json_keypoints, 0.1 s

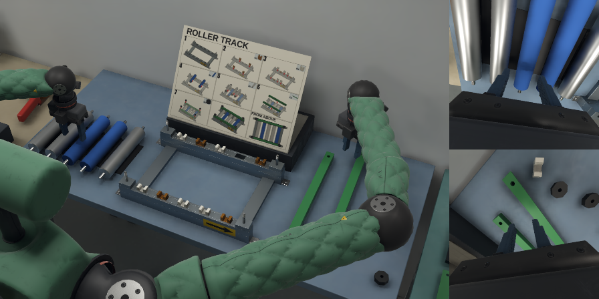R 908 -470 99, 0 1 -100, -41 -91 -1, 34. L 623 344 88, 0 0 -100, 1 -100 0, 57. Base. Camera -390 -682 1322, 65 32 -69, 43 -90 -1
{"right": {"points": [908.2, -470.8, 219.3, 918.9, -445.3, 99.5, 896.8, -494.3, 99.2]}, "left": {"points": [622.9, 344.6, 207.6, 623.0, 306.0, 87.7, 622.5, 382.9, 87.5]}, "base": [0.0, 0.0, 0.000]}

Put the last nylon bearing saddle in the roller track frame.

{"right": {"points": [940.6, -512.3, 204.8, 955.4, -489.5, 84.8, 926.7, -534.9, 84.7]}, "left": {"points": [622.9, 344.9, 207.4, 622.9, 306.1, 87.5, 622.4, 383.0, 87.2]}}
